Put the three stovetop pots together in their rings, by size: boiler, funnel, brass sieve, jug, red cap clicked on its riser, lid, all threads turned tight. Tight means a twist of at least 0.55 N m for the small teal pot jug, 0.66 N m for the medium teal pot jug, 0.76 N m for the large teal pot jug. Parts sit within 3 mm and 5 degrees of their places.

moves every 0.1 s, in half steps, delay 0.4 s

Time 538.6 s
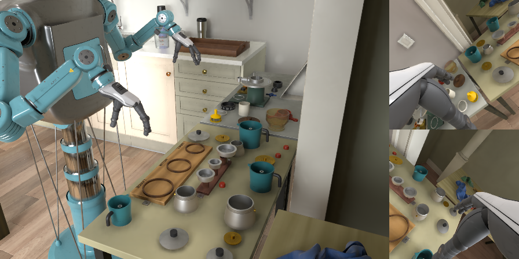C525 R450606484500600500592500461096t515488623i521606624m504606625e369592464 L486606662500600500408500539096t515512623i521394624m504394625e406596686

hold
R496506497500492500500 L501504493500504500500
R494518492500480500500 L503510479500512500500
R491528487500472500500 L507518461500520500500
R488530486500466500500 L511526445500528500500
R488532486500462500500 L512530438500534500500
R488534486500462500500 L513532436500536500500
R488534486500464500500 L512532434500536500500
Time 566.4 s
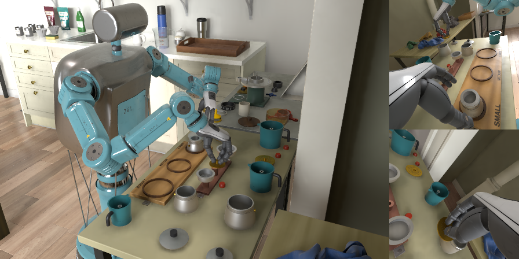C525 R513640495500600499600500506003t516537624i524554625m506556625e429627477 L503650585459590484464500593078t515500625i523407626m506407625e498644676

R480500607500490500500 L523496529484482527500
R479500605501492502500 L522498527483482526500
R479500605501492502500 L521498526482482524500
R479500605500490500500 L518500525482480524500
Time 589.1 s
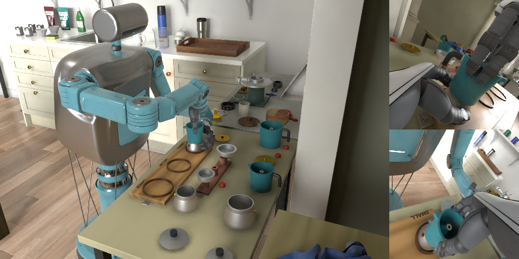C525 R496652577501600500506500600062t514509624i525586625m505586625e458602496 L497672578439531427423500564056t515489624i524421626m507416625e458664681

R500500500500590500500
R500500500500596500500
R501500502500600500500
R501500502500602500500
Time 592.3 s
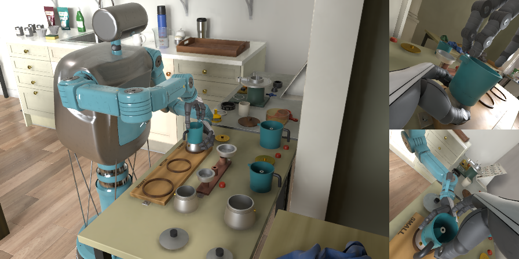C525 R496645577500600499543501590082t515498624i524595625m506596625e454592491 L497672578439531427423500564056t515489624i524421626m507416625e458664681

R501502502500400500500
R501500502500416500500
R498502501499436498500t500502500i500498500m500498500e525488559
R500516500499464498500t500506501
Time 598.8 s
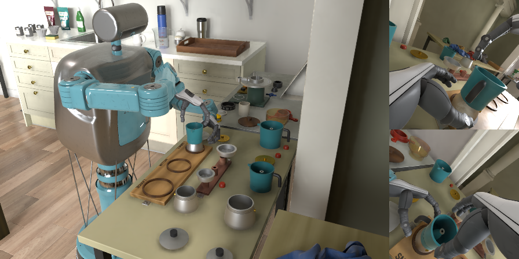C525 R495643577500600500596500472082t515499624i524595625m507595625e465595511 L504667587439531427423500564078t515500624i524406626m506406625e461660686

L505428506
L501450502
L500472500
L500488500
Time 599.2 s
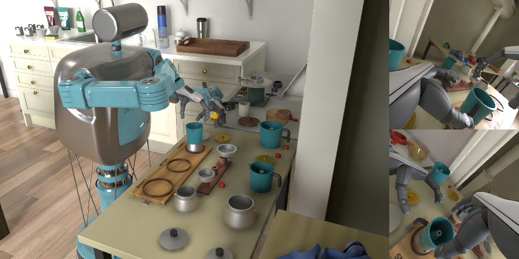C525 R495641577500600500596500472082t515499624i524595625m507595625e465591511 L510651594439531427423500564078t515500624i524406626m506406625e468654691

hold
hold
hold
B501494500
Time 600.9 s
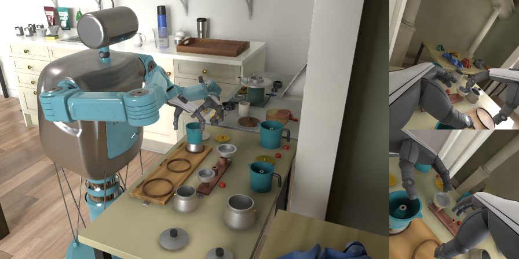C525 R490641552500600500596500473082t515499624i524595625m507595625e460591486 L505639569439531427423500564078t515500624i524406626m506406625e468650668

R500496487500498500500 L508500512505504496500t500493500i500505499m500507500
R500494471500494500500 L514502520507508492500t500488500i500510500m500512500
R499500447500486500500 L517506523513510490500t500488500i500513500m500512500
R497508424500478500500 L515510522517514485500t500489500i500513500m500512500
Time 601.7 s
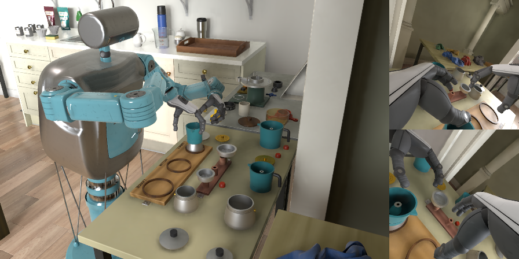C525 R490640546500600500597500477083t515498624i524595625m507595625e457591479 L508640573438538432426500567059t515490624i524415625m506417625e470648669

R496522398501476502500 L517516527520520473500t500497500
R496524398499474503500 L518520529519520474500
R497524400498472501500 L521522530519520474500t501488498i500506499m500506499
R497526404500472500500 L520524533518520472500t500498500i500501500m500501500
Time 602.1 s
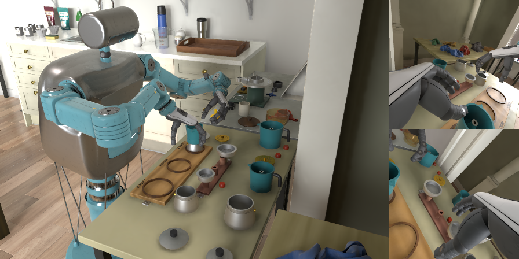C525 R490644526501600500600499497083t515498624i524595625m507595625e441594457 L511643578437557447436500577034t515479624i524429625m506429625e478642670

R498532410500474500500 L520524533515522471500t500501500i500499500m500499500
R497536424500478500500 L520524533515522471500
R499536450498484501500e466506489 L517524532515520471500
R499530474497488499500e488506497 L516522530512520470500
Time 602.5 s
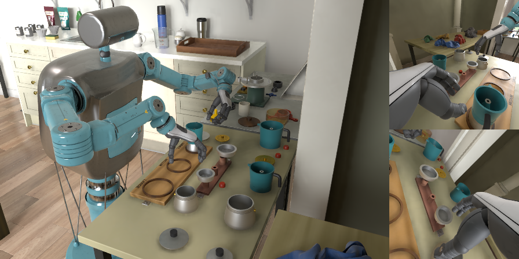C525 R489649505500600500599500516083t515498624i524595625m507595625e419598443 L515648585443575465448500586027t516474624i523432625m506432625e482637670

R500518491e495502498 L513522527511520471500
L512522525510520469500
L510522522509520467500
L510522522508520470500
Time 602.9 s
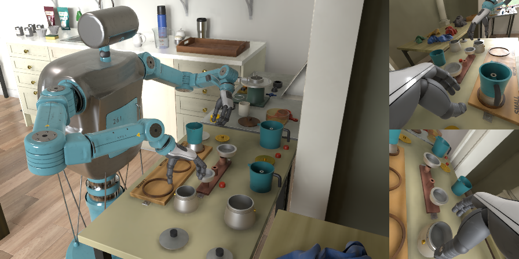C525 R488656489500600500595500532083t515498624i524595625m507595625e407601438 L520653593457589482462500593028t515475624i523431625m506431625e484634671

L511528524505518473500
L512534525504514476500
L510536522503512479500
L507534514502512481500
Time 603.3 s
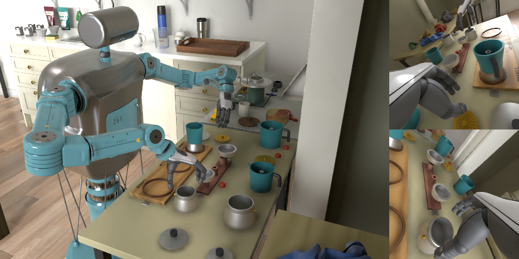C525 R488658488500600499594500534083t515498624i524595625m507595625e406601438 L523658599477597494477500597029t515475624i523431625m506431625e482632673

L503522507501508488500
hold
hold
hold
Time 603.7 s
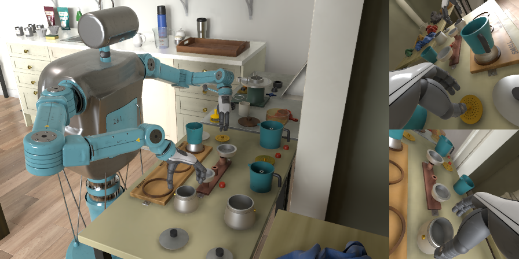C525 R488658488500600499594500534083t515498624i524595625m507595625e406601438 L526665604495600499488500599029t515475624i523431625m506431625e478632676

R502506499
R502516499503500501500t500503500i500497500m500497500
R500532500i500499500m500499500
R500542500t500509501i500496501m500496500
R500532500t500503500i500497500
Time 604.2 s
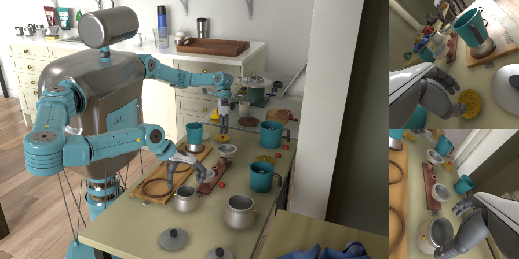C525 R488658488500600499594500534083t515498624i524595625m507595625e406601438 L527668605500600500492500600029t515475624i523431625m506431625e477633677

R500516500t500505500m500497500
R500508500t500499499i500501499m500498500
Rt500503500i500496500m500495500
Rt500504500i500495500m500495500
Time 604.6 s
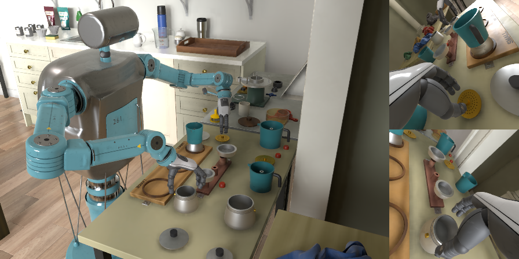C525 R488664488500600501594500534077t515501625i523593626m507594625e407604439 L527668605500600500491500600029t515475624i523431625m506431625e477633677

R500500500t500505500m500495500
Rt500504500i500495500m500495500
Rt500499500i500495500m500499500
Rt500501500i500499500
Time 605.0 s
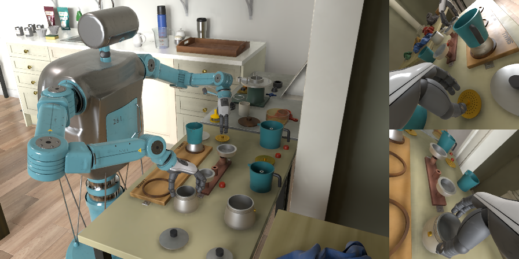C525 R488667488500600501594500534071t515504624i523591625m507590625e407605439 L527668605500600500491500600029t515475624i523431625m506431625e477633677

Rt500510500i500497500m500496499
Rt501519499i500494500m500492499
Rt501522498i500491500m500490499
R500498500
R500486500t501521497i499489499m499489498
R500468500
R499442507t501520498
R497422517m500489498
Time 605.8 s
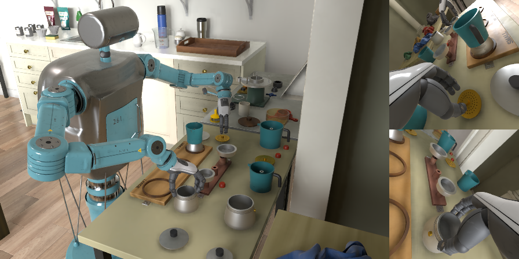C525 R488667488500600501594500534060t515510625i524585625m507585625e407605439 L527668605500600500491500600029t515475624i523431625m506431625e477633677

R495414536
R493422556e528462507
R490442578e541466512
R487462590e556478520
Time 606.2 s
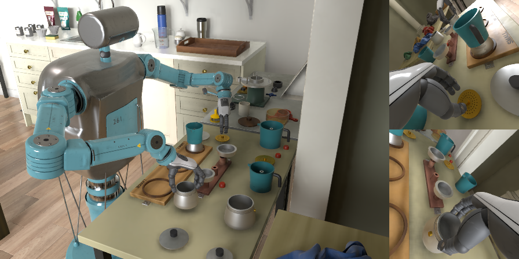C525 R488660488500600501594500534060t515510624i524584625m506585625e406603438 L527668605500600500491500600029t515475624i523431625m506431625e477633677

R486480597e565486525
R487492599e573490532
R486500602e579494542
R486502602e580494548
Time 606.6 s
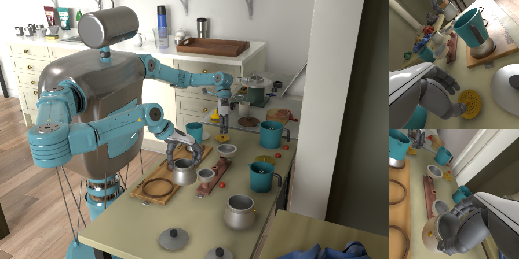C525 R487645499500600500594500534060t515509624i524584625m506584625e412595440 L527668605500600500491500600029t515475624i523431625m506431625e477633677

R485514600
R486528593
R488546574
R492558554
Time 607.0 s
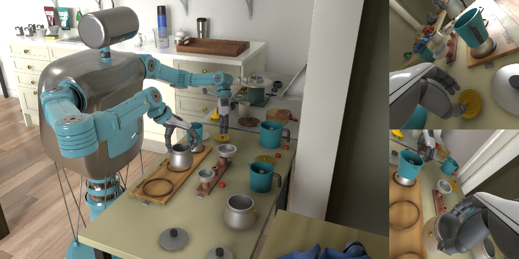C525 R484642520500600500594500534060t515509624i524584625m506584625e427593446 L527668605500600500491500600029t515475624i523431625m506431625e477633677

R495554531
R499540512
R500520500
hold
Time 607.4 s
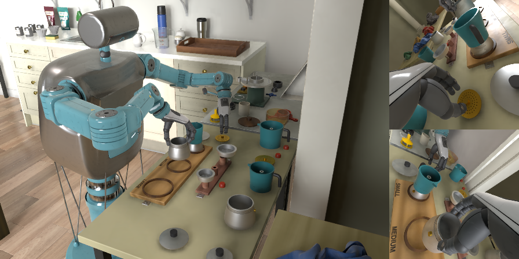C525 R481648540500600500594500534060t515509624i524584625m506584625e443596459 L527668605500600500491500600029t515475624i523431625m506431625e477633677

hold
hold
R498504501e503496505
R497512504499500498500
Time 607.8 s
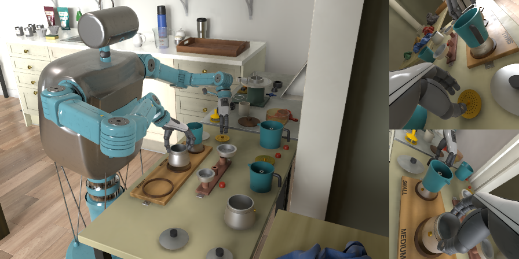C525 R480657544500600500594500534060t515509624i524584625m506584625e446603462 L527668605500600500491500600029t515475624i523431625m506431625e477633677

R499514503
R500510500
R500506500
R500508500
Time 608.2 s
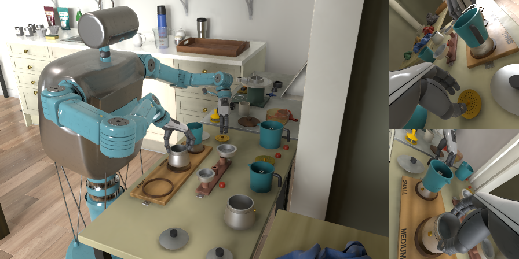C525 R480658544500600500594500534060t515509624i524584625m506584625e446603462 L527668605500600500491500600029t515475624i523431625m506431625e477633677

R500512500
R500514500
hold
hold
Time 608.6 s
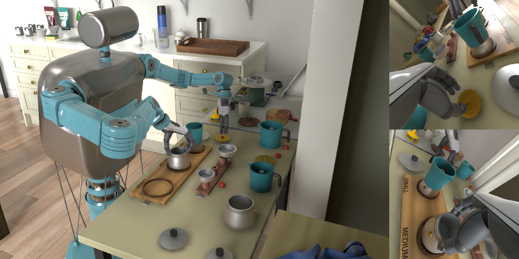C525 R480660544500600500594500534060t515509624i524584625m506584625e446604462 L527668605500600500491500600029t515475624i523431625m506431625e477633677

hold
Rt501516499i499493500m500492499
Rt500505500i500498500m500497500
Rt500499500i500501500m500501500
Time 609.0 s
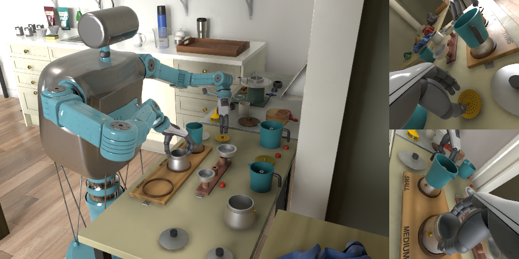C525 R480663544500600500594500534060t515509624i524584625m506584625e446606463 L527668605500600500491500600029t515475624i523431625m506431625e477633677

Rt500499500i500501500m500501500
Rt500498500i500502500m500502500
R500498500t500498500i500502500m500502500
R500484500t500494500i500505500m500506500
R503470496t500497500i500503500m500503500
R515462480t500494500i500506500m500506500
R530462460
R546474438t500497500m500503500e465470463
R557488424e460478461
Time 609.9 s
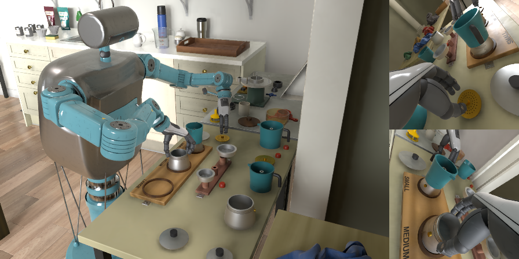C525 R480661544501600500594499534068t515505625i524588625m506588625e446605463 L527668605500600500491500600029t515475624i523431625m506431625e477633677

R563496417
R563500417
R559502424
R554506431
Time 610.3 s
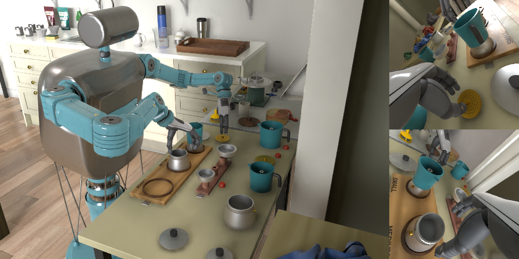C525 R486654536500600500594500534079t515500625i524593625m506594625e441599457 L527668605500600500491500600029t515475624i523431625m506431625e477633677

R540510448
R524514467
R512510483
hold
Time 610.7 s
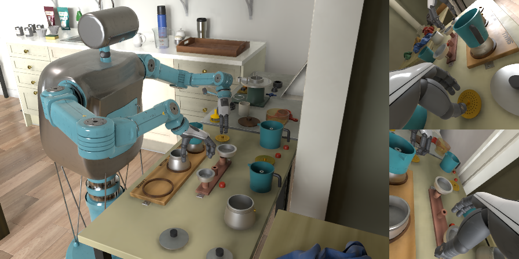C525 R499654519500600500594500534079t515500625i524593625m506594625e434598451 L527668605500600500491500600029t515475624i523431625m506431625e477633677

hold
hold
hold
hold
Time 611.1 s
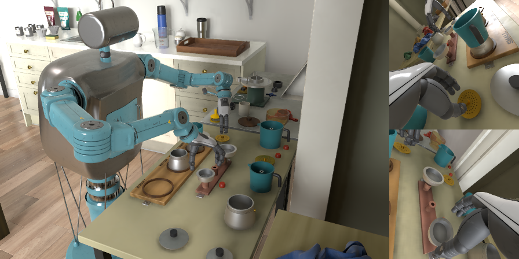C525 R505656511500600500594500534079t515500625i524593625m506594625e432600450 L527668605500600500491500600029t515475624i523431625m506431625e477633677

R499500503
hold
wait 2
R500506500498500501500
R500514500t500502500i500497500m500497500e504498503
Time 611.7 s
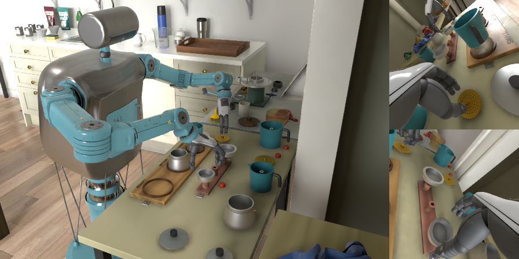C525 R505656511500600500594499534079t515500625i524593625m506594625e432600450 L527668605500600500491500600029t515475624i523431625m506431625e477633677

R500528500t500501500i500499500m500499500
R500536500t500506501i500497501m500497500
R500532500t500503500i500498500m500498500
R502516499
R500508500t500498499i500501499m500498500
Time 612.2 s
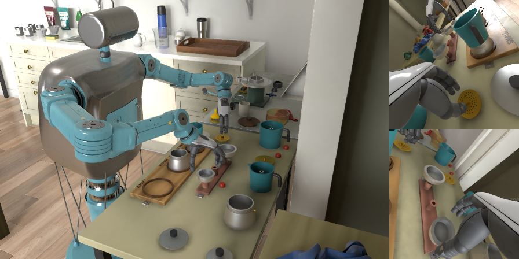C525 R505658511500600499594500534077t515500625i524592625m506593625e433600450 L527668605500600500491500600029t515475624i523431625m506431625e477633677

Rt500503500i500496500m500495500
Rt500504500i500495500m500495500
Rt500505500m500495500
Rt500504500i500496500m500497500
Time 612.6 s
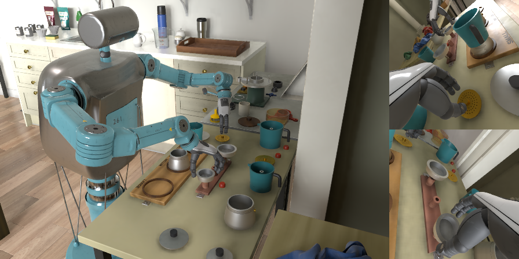C525 R505663511500600499594500534071t515504625i524590626m506590625e433603450 L527668605500600500491500600029t515475624i523431625m506431625e477633677

Rt500500499i500499500m500499500
Rt500503500i500498500m500498500
Rt500507500i500496500m500496499
hold
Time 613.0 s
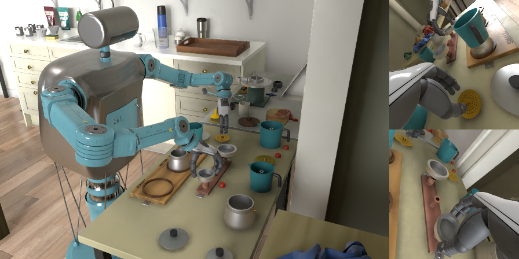C525 R505664511500600499594500534063t515507625i524585625m506585625e433603450 L527668605500600500491500600029t515475624i523431625m506431625e477633677

Rt500508500i500495500m500495499
R500498500
R500484500t500508500
R500468500
R500454500
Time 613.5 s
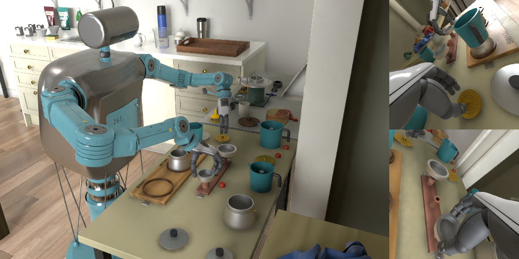C525 R505664511500600499594500534060t515509624i524584625m506584625e433603450 L527668605500600500491500600029t515475624i523431625m506431625e477633677

R499444503t501507500m500496500
R489432514e500458500
R477424531e502452504
R459436554t500507500e509460509
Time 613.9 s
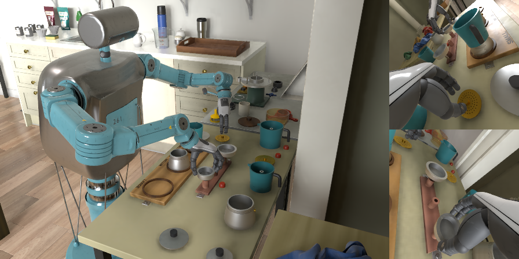C525 R505661511500600499594500534059t515509624i524583626m506583625e433601450 L527668605500600500491500600029t515475624i523431625m506431625e477633677

R445456575i499497500e519470517
R436476585501500502500t500506500e530480526
R433488589e537486531 L500500500
R433502589t500507500e544490541
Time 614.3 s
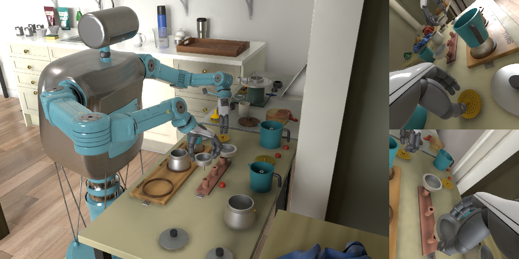C525 R503647514500600499594500534059t516509625i524583626m506583625e433593450 L527668605500600500491500600029t515475624i523431625m506431625e477633677

R437512583t500508500i500496500e547494549
R458538555
R480562527
R494564507
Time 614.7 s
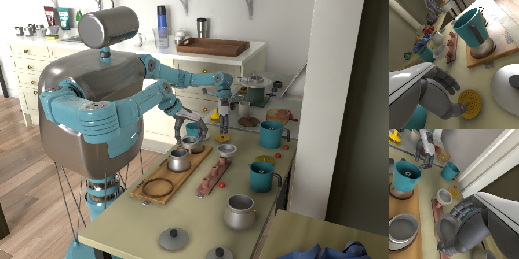C525 R490640531500600500594500534060t516508625i524583626m506583625e438588455 L527668605500600500491500600029t515475624i523431625m506431625e477633677

R498548501
R500524500
R500508500
hold
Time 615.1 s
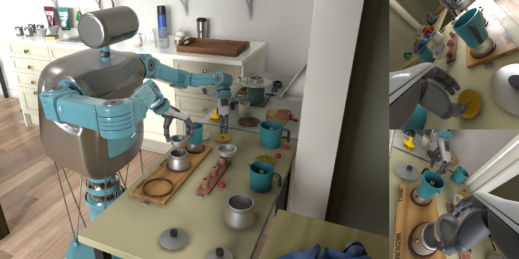C525 R481648544500600500594500534059t516509625i524583626m506583625e446592463 L527668605500600500491500600029t515475624i523431625m506431625e477633677

hold
R502504499 L500506500
R502508499502500499500 L498516501502500499500t500498500i500502500m500502500
R502510499 L498528501t500495500i500504500m500504500
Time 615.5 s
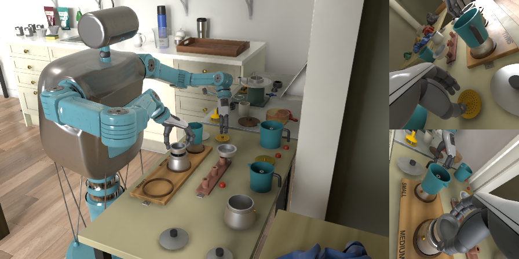C525 R480654544500600500594500534059t516509625i524583626m506583625e447596463 L527668605500600500491500600029t515475624i523431625m506431625e477633677

R500510500 L500534500
R500510500 L500528500t500499500i500502500m500501500
R500510500 L500516500t500497499i500501500m500501500
R500512500 L500506500t500499500i500501500m500501500
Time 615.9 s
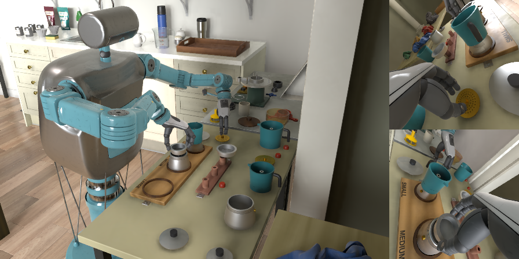C525 R481655544500600500594500534059t516509625i524583626m506583625e447597463 L527670605500600500491500600027t515475624i523432625m506432625e477633677

R500516500 L500504500t500496500i500504500m500504500
R500518500 Lm500504500
R500518500e502504504 Lt499497500i500504500m500504500
Re502502504 Lt499497500i500504500m500504500
